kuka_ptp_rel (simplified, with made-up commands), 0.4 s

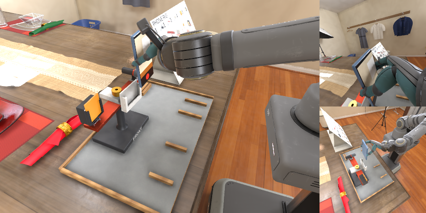R joints 92 -50 105 100 -24 48 158, 549 95 293, 81 -17 -56, -14 -99 10, 64, tips 11 2 104, 18 79 105, 3 80 105. Torso joints 526. Base. Camera 367 526 515, 23 -73 -64, -95 -31 2

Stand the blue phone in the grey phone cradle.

PTP_REL {A1 0.24, A2 -6.27, A3 -2.96, A4 -2.02, A5 11.25, A6 -3.38, A7 -0.12}
GRIP(49.8)
SET_thumb({thumb_x 1.0, thumb_y -0.8, thumb_z -0.1})
